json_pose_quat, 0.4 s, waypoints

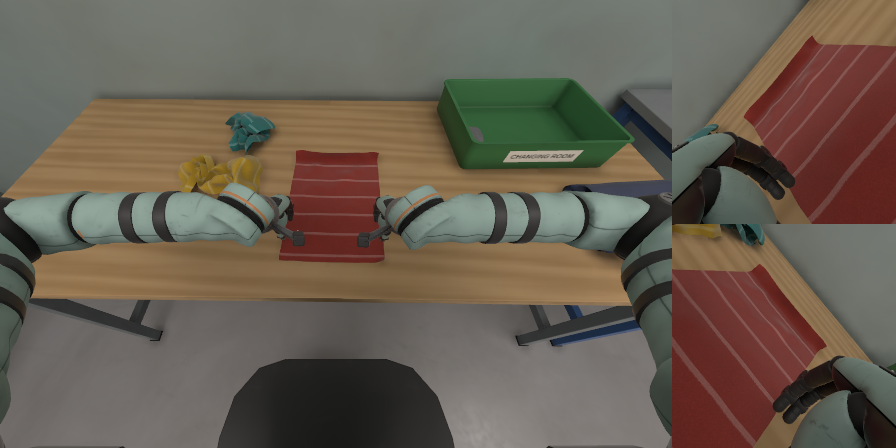R 444 -98 71, 1 0 -100, 100 8 1, 36, tips 13 15 104, 17 63 105, 4 63 106. L 447 110 71, 0 0 -100, -99 11 0, 35, tips 13 -15 105, 18 -63 105, 3 -63 105. Base. Head 0 48. Camera 147 0 535, 55 0 -84, 0 -100 0
{"right": {"position": [0.444, -0.098, 0.071], "rotation": [0.002, 0.679, 0.734, 0.004], "gripper": 0.036, "thumb": [0.013, 0.015, 0.104], "index": [0.017, 0.063, 0.105], "middle": [0.004, 0.063, 0.106]}, "left": {"position": [0.447, 0.110, 0.071], "rotation": [0.001, -0.668, 0.744, -0.002], "gripper": 0.035, "thumb": [0.013, -0.015, 0.105], "index": [0.018, -0.063, 0.105], "middle": [0.003, -0.063, 0.105]}, "base": [0.000, 0.000, 0.000], "head": [-0.001, 0.839]}

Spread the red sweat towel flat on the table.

{"right": {"position": [0.404, -0.073, 0.048], "rotation": [0.000, 0.681, 0.732, 0.001], "index": [0.018, 0.063, 0.105]}, "left": {"position": [0.406, 0.086, 0.047], "rotation": [0.000, -0.668, 0.744, 0.000], "thumb": [0.013, -0.016, 0.105]}, "head": [-0.002, 0.839]}
